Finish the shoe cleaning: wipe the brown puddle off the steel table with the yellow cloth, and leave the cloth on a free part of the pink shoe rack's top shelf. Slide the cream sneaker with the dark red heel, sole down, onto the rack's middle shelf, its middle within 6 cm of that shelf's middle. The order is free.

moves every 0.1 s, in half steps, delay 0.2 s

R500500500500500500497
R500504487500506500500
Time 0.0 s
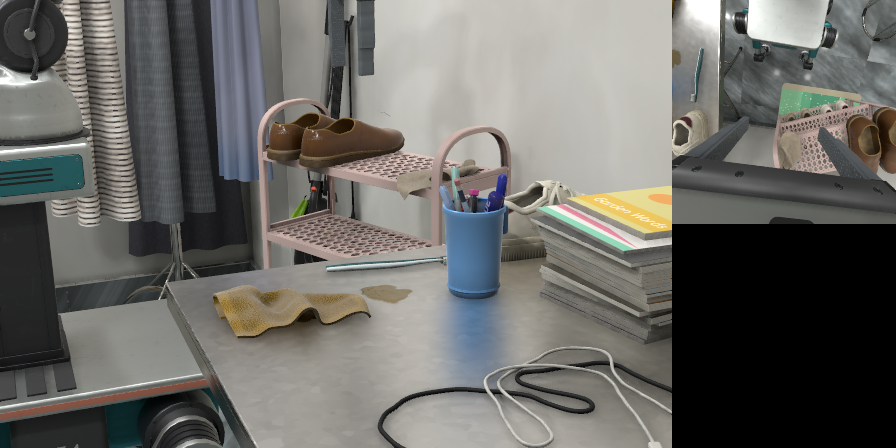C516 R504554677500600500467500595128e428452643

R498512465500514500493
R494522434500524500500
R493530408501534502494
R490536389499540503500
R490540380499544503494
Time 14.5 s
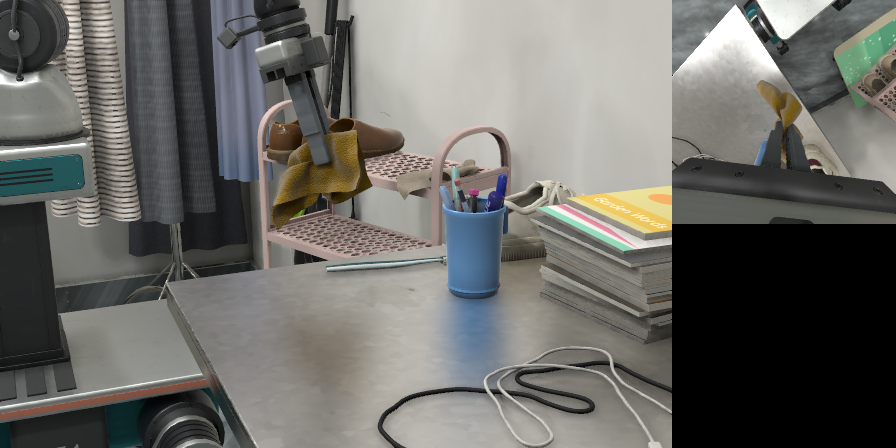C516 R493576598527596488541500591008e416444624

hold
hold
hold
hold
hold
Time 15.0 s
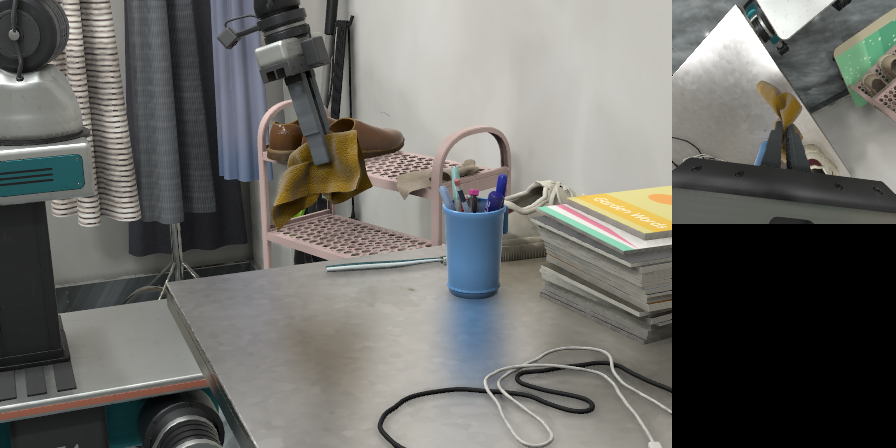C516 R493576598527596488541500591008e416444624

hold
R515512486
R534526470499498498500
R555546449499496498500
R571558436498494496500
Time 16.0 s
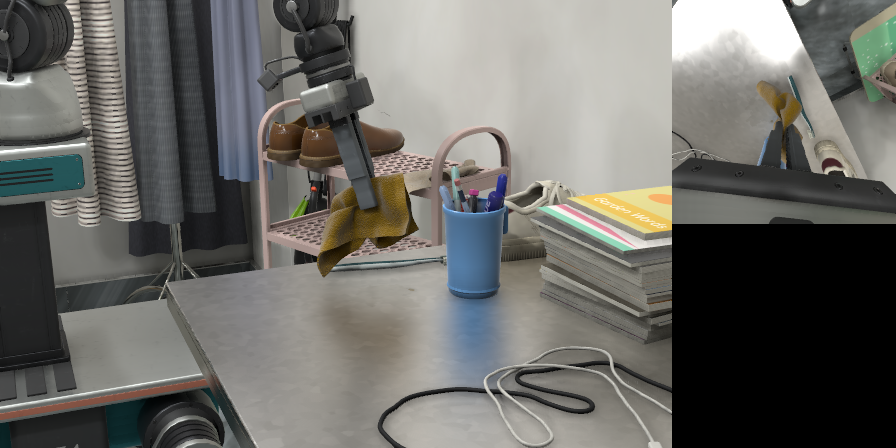C516 R510590583528595488537501593008e434454615

R544572467
R533574477499498498500
R528572480
R517558472
R508538462
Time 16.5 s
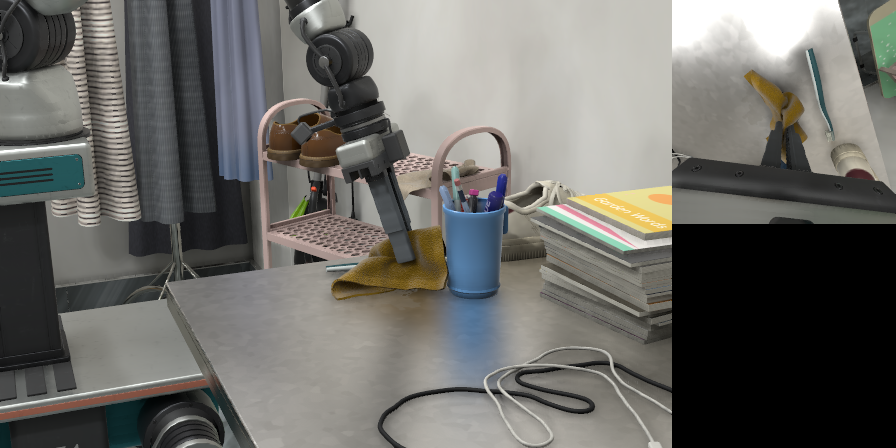C516 R521607574530595489536500593008e448469604

R497520466
R487512478
R487512504
R490506529
R488480544
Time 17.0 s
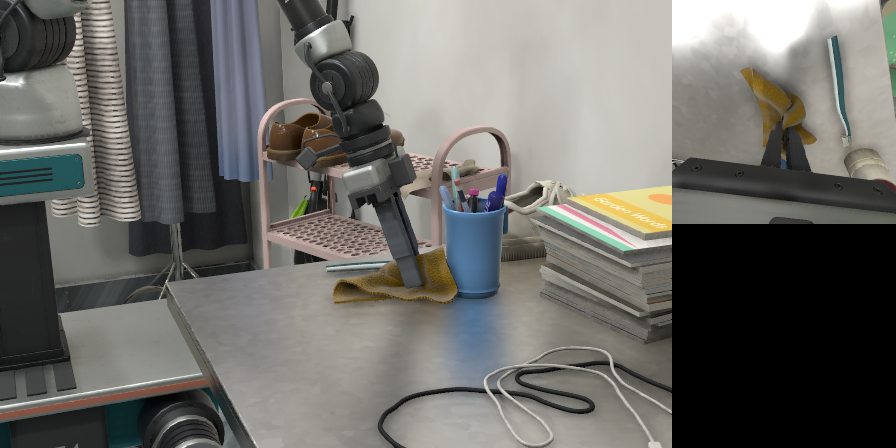C516 R522612569531594489536499593008e451474598

R480448545
R471414541
R462392541
R452390552
R448398566
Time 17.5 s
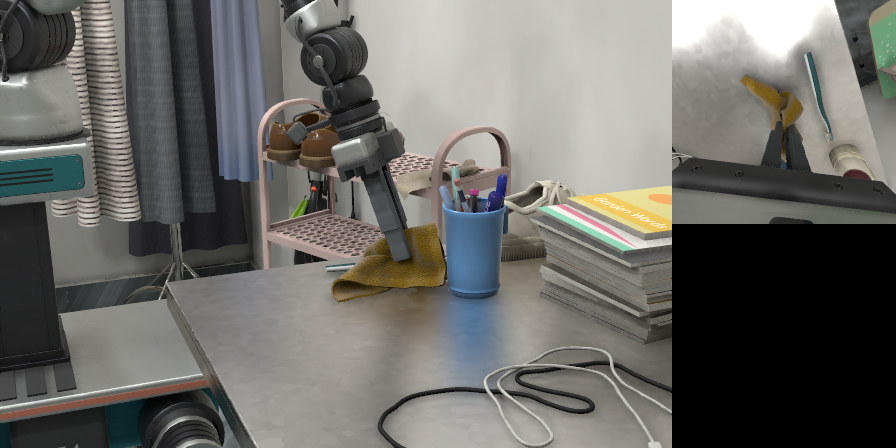C516 R518602576531594488536500593008e447467605

R444408572
R444418577
R452432566
R462450550
R478472528
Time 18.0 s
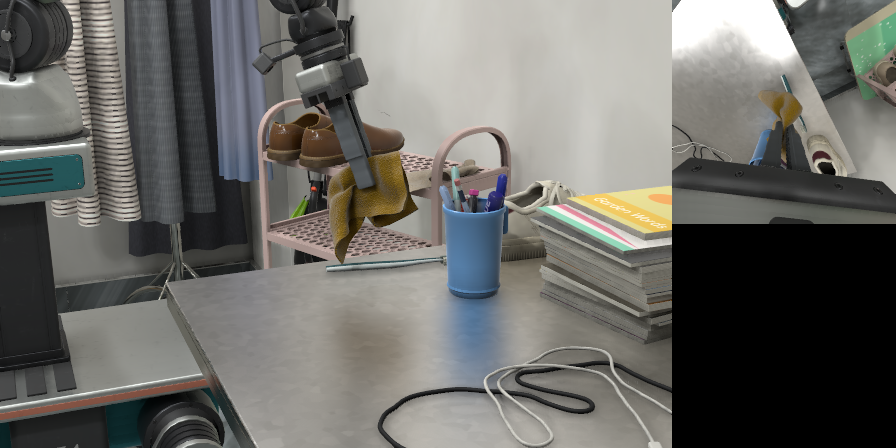C516 R508582589531594488536500593008e429451618

hold
hold
hold
hold
hold
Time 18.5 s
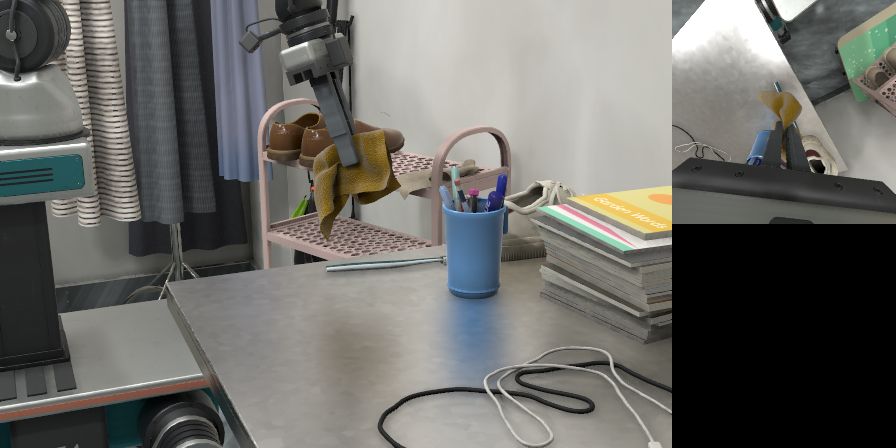C516 R503576595530595488536500593008e421447622

hold
hold
R502498504500498500500
R506498526501494502500
R512496552502490504500
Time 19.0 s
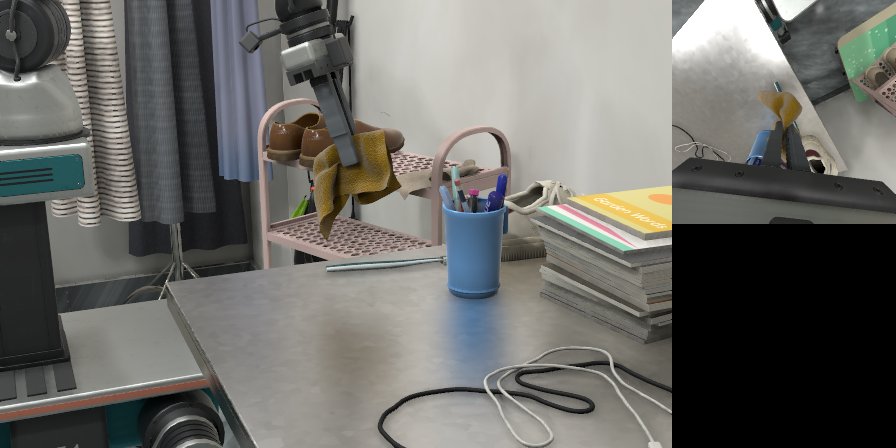C516 R503576596530595488536500593008e421447622

R520496586502484508500
R525494610503480510500
R528494629503478512500
R527492636503478512500
R525492637503478512500
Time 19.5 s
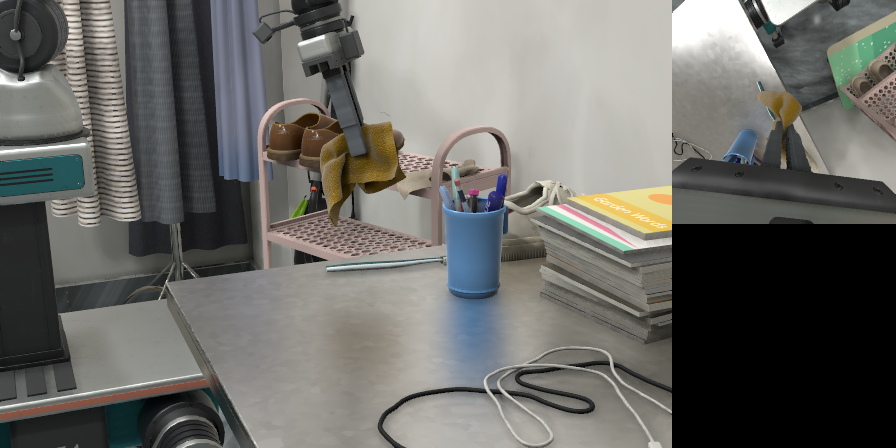C516 R506575611527596492527500596008e423447626

R523492638503476510500
R522490636502476508500
R520490640502478508500
R519490638502478508500
R517490639502478508500
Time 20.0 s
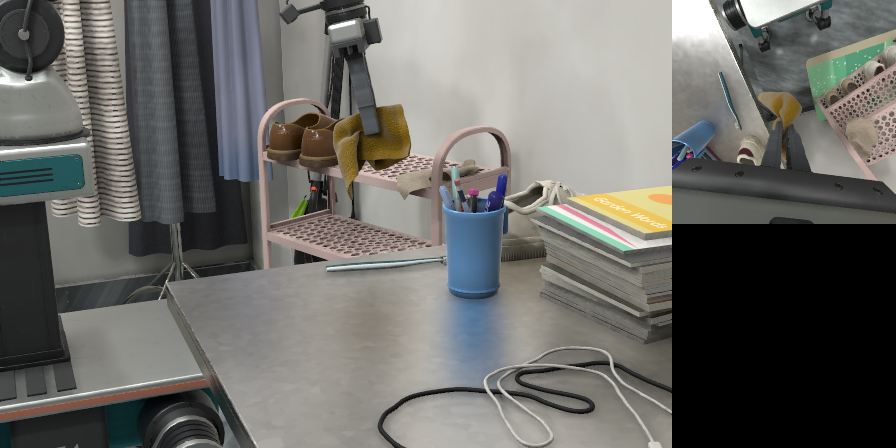C516 R511573641520598497511500599008e427450635

R516490637501478506500
R516492637501480506500
R516492637501480506500
R516494637500480504500
R517494639501480502500
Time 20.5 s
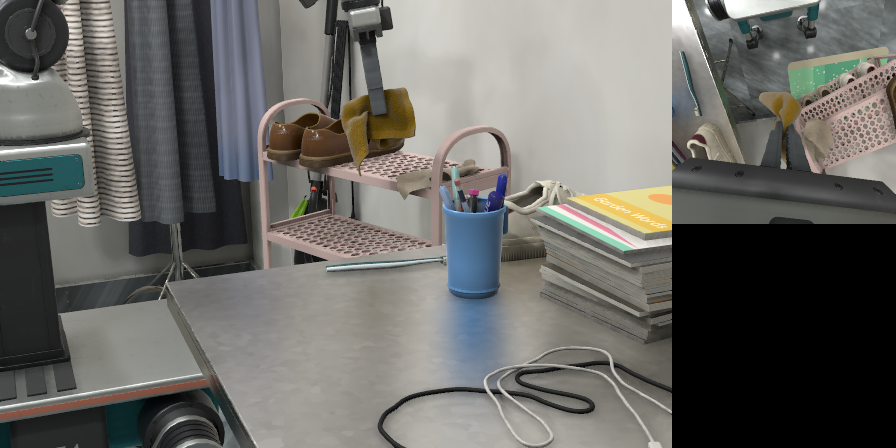C516 R515571668515599500497500600008e432455645

R517496639501480502500
R519496638500480500500
R520496637502480499500
R524498635503480496500
R526504634502482495500
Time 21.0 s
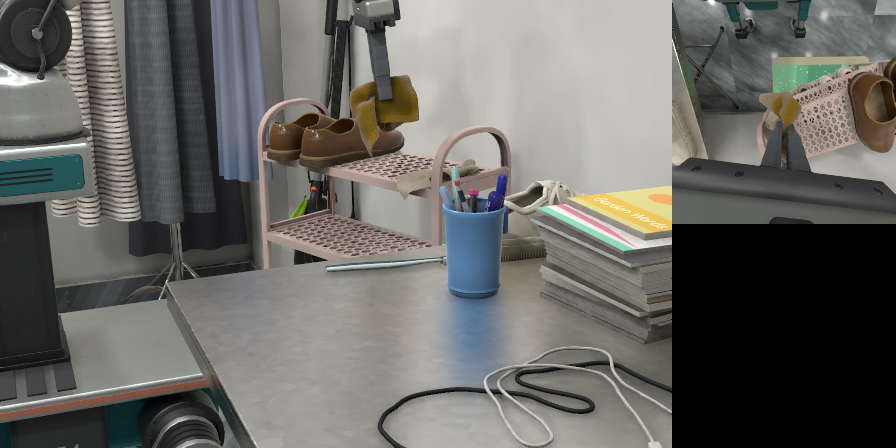C516 R519570702511599502481501598008e439465658

R526518634504482494500
R526532630503484492500
R523556616505484491500
R519578598505486491500
R513604567
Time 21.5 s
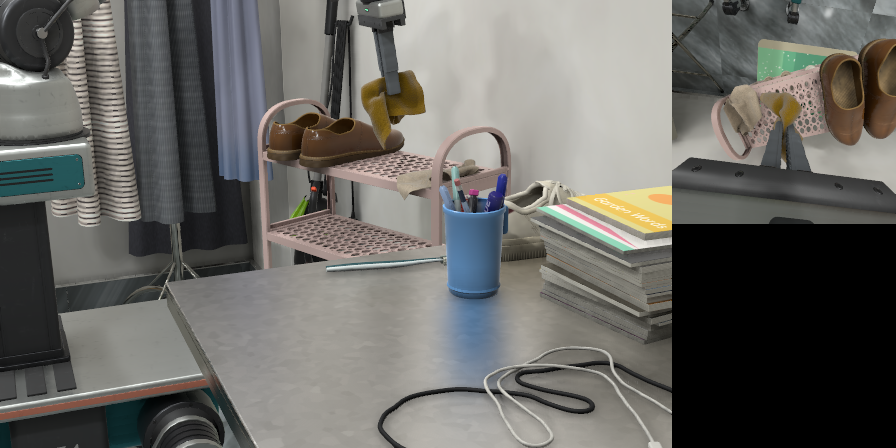C516 R524573731515599505469500595008e445483672

R509616536
R505612515501498497500
R503596505
R501576502
R502560499500500500540
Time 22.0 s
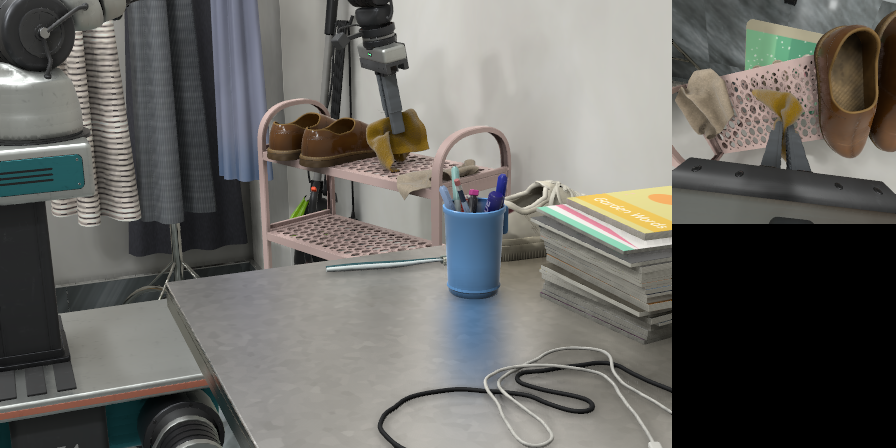C516 R526596742517598507464500593008e449502681

R501536497500500500540
R502516499500500500540
hold
R500502500
hold
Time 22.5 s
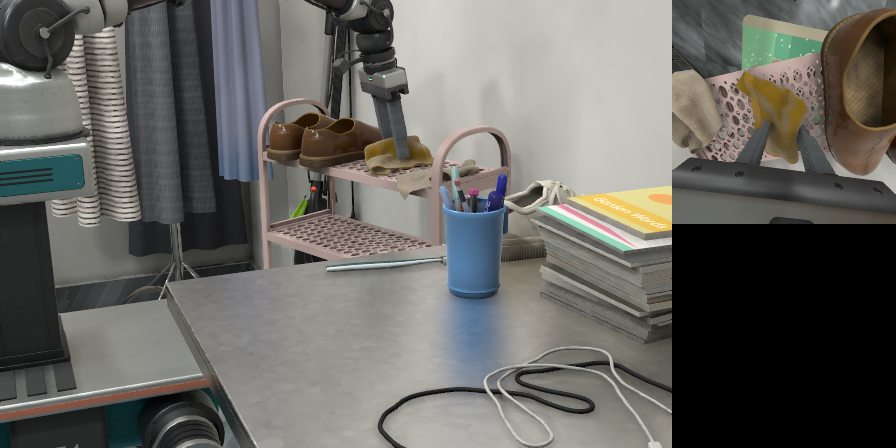C516 R526605742518598507464500593053e450509682

hold
hold
hold
hold
hold
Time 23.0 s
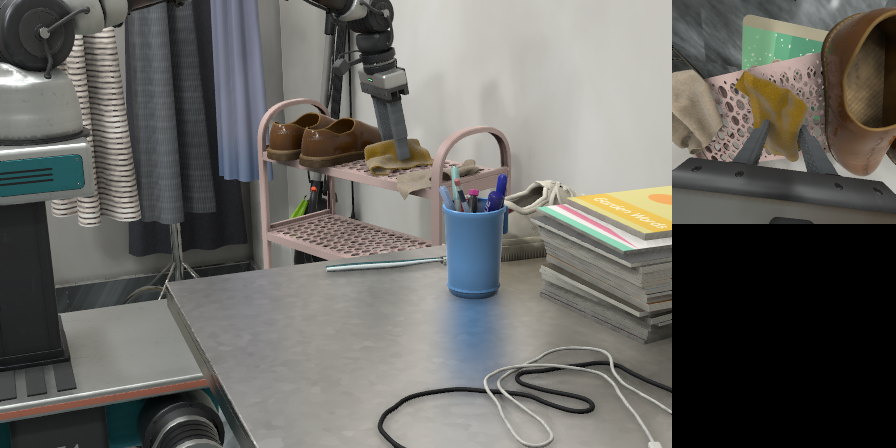C516 R526606742518598507464500593053e450509682

hold
R497476499
R495450498
R491416495
R489398492
